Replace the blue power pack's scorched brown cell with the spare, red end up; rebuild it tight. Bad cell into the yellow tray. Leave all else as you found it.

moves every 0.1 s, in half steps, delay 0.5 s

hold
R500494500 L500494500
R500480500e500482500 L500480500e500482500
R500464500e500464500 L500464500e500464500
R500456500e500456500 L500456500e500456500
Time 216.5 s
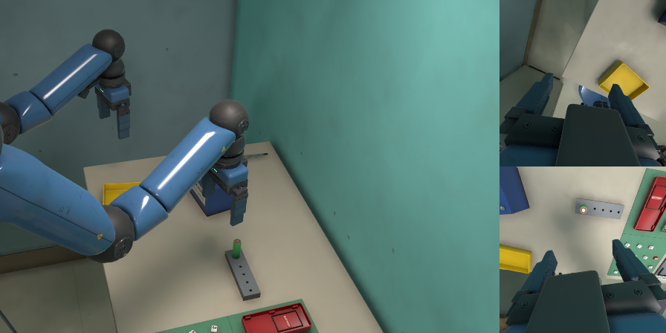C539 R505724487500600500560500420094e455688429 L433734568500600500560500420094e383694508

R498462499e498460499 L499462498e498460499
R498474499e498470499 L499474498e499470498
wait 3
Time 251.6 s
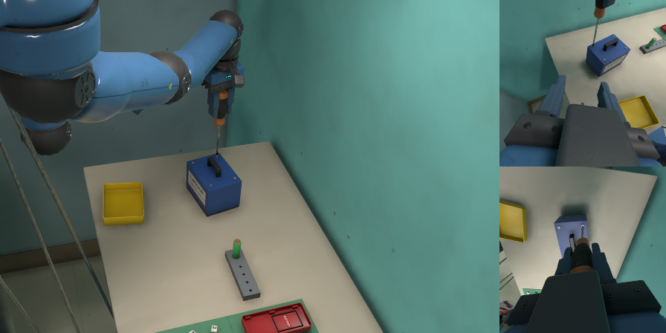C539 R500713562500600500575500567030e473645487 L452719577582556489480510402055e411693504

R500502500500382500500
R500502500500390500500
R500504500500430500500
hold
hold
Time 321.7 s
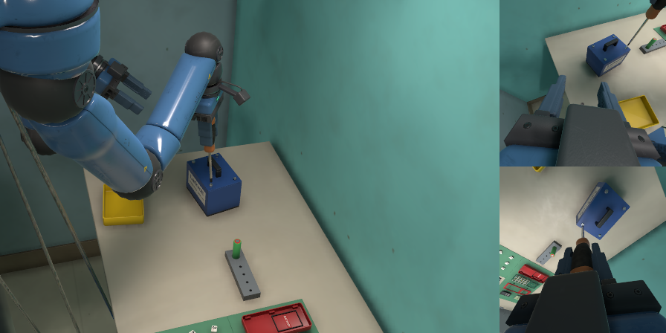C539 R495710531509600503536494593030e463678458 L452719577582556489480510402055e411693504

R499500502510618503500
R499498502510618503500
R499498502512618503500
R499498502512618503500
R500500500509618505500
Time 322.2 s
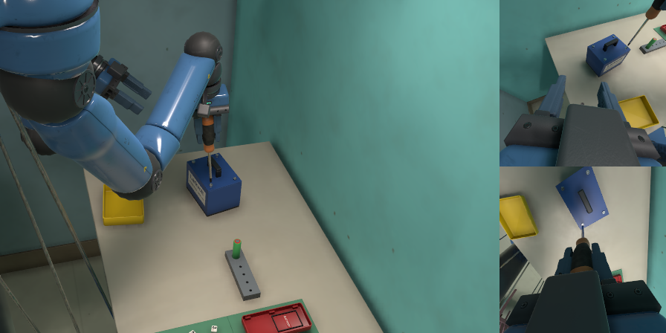C539 R495710531508600503599492509030e463678458 L452719577582556489480510402055e411693504

R500500500509618505500
R499502502510618503500
R501502502510618503500
R502502501510618503500
R500504500510610503500
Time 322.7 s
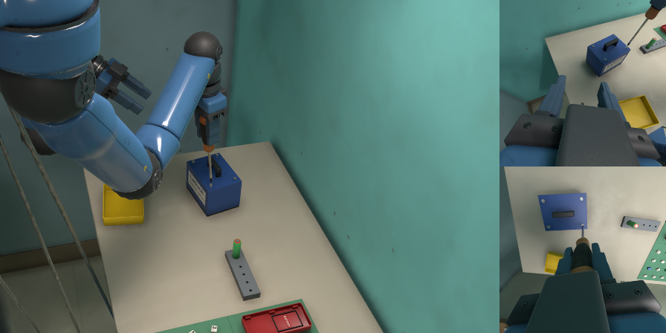C539 R494710531508600503551498414030e463678458 L452719577582556489480510402055e411693504

R500510500506568502500
R500512500502516501500
R501508498496454499500
R499504498492406498500
R499502498490386497500
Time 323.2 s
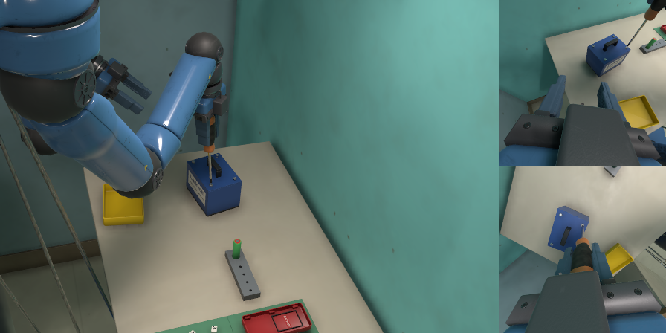C539 R495711531508600503455506411030e464678459 L452719577582556489480510402055e411693504

R499502498490382497500
R499504498490380497500
R499502498488382497500
R499502498488382497500
R499504498490382497500
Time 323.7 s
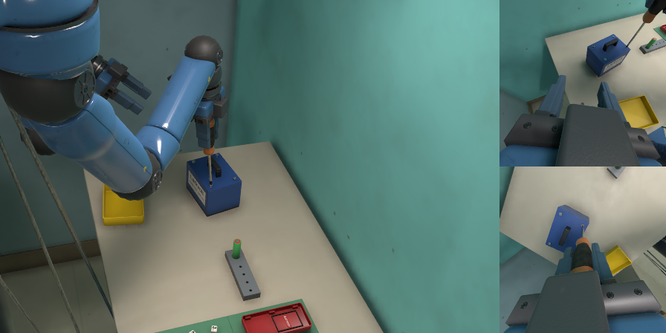C539 R495713531508600503470505405030e463678458 L452719576582556489480510402055e411693504

R501502498490382497500
R501502498490382497500
R501502498490382497500
R501502498488382497500
R502502501488382497500
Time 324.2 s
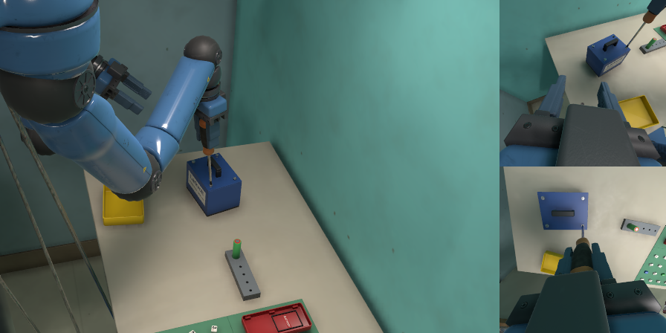C539 R494713531508600503573496432030e463679458 L452719577582556489480510402055e411693504

R502502501490382497500
R502502499490382497500
R501502498490382497500
R500502500490382497500
R500502500490382497500
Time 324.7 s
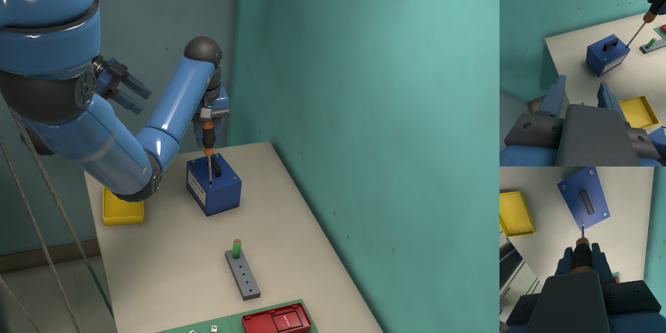C539 R495713531509600503593491536030e463679458 L452719577582556489480510402055e411693504

R502502501488382497500
R502502501490382497500
R500502500490382497500
R500502500490390497500
R500502500494432498500
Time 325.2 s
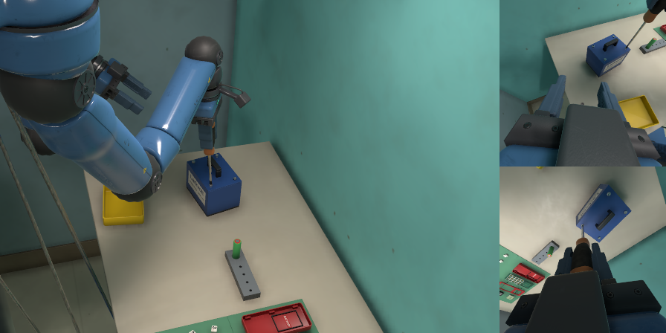C539 R495713531508600503508496600030e463679458 L452719576582556489480510402055e411693504

R500502500498476499500
hold
hold
R500492500
R500482500500510500500
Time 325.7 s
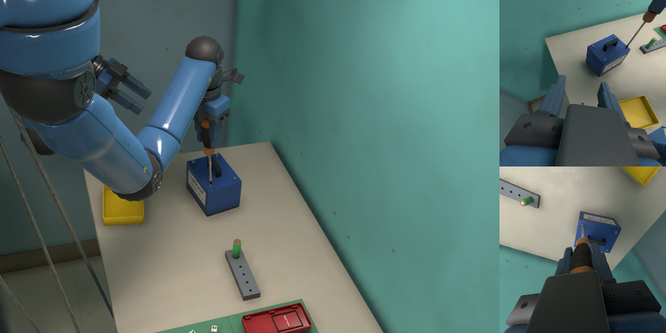C539 R495713531508600503418505557030e463679458 L452719577582556489480510402055e411693504

R500480500504548501500
R500486500508586502500
R500492500510606503500
R500496500509610505500
R500500500509610505500
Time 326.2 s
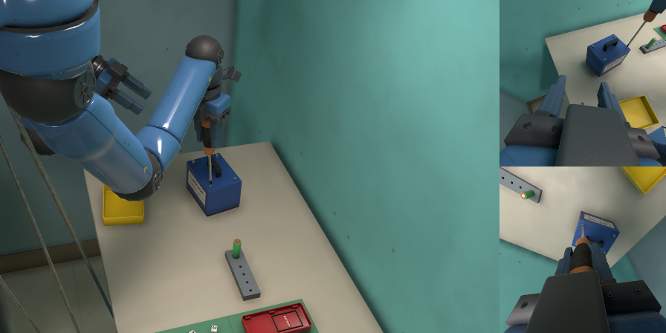C539 R495712531508600503416505554030e463679458 L452719577582556489480510402055e411693504

R500500500508610502500
R500500500508608502500
R500498500510608503500
R498498499510610503500
R498498499510610503500
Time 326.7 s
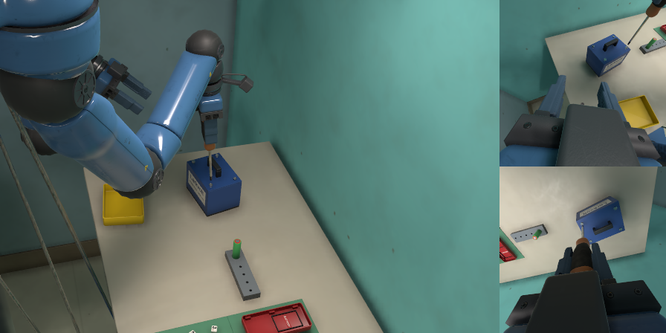C539 R495709531508600503485498599030e464678459 L452719577582556489480510402055e411693504

R500500500510610503500
R500500500509610505500
R501498498509610505500
R502498501510608503500
R511500505507608504500
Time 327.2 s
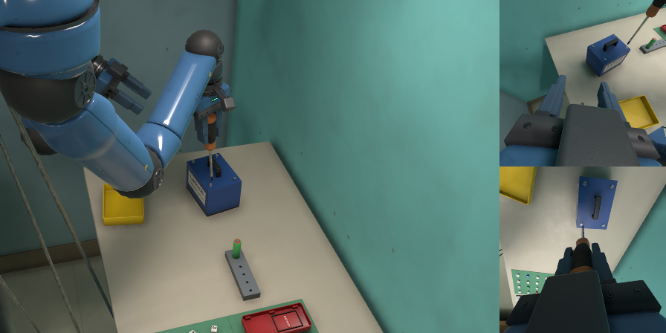C539 R495709531509600503578492563030e464678459 L452719577582556489480510402055e411693504

R522500512507610506500
R536498520506610508500
R549498527504610507500
R554500529502610507500
R552500528502610507500
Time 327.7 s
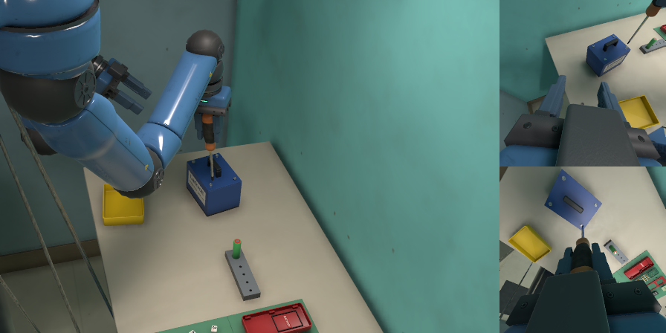C539 R496709531508600503593493465030e464678459 L452719577582556489480510402055e411693504

R539498523503608505500
R527498514501608504500
R513504506501610502500
R504512501500602500500
R500518500501564498500
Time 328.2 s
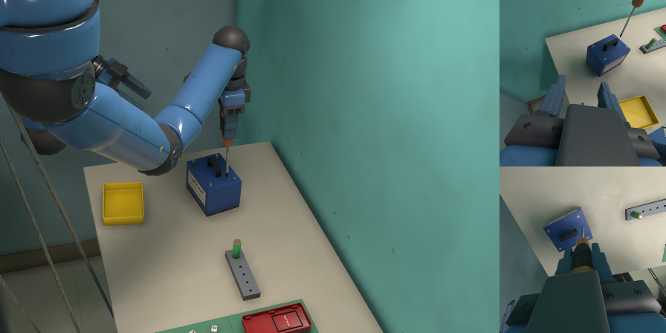C539 R507710538503600500517500401030e471670466 L452719577582556489480510402055e411693504

R498518499501514498500
R498512499500454500500
R498504499500406500500
R498504499499386502500
R498504499499382502500
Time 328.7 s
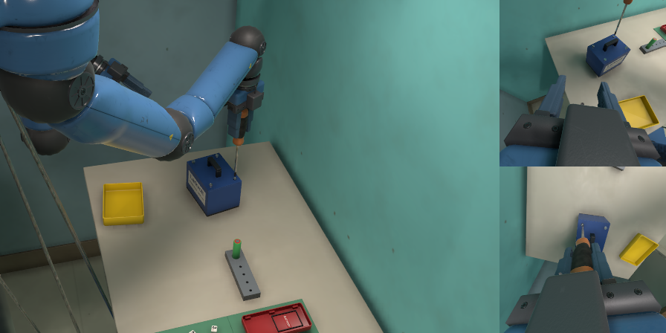C539 R513712541500600500428500430030e476665471 L452719577582556489480510402055e411693504

R499504498499382502500
R499504498500380500500
R499504498500380500500
R499502498500380500500
R501502498499380502500
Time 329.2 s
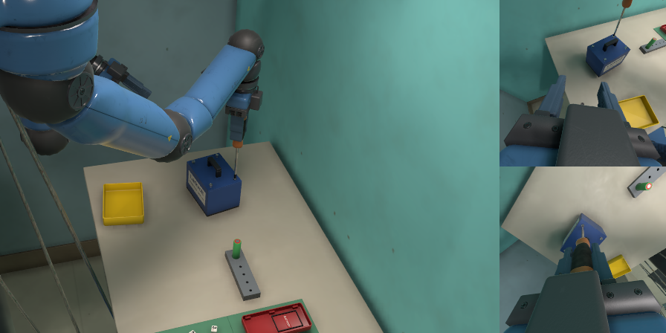C539 R512713541500600500484500401030e476665470 L452719576582556489480510402055e411693504

R501502498499382502500
R501502498500382500500
R501502498500382500500
R501502498500382500500
R500502500500382500500
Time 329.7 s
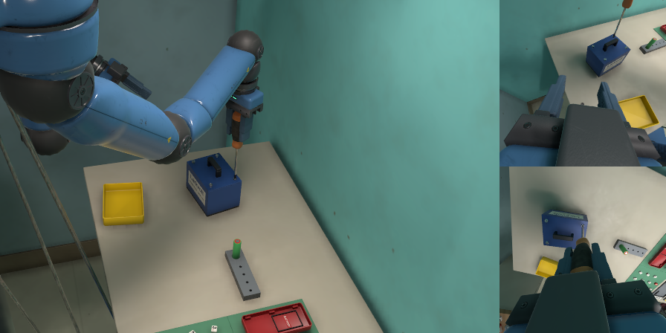C539 R512713540500600500582500443030e476666470 L452719576582556489480510402055e411693504

R500502500500382500500
R502502501500382500500
R502502501499382502500
R502502501500382500500
R500502500500382500500
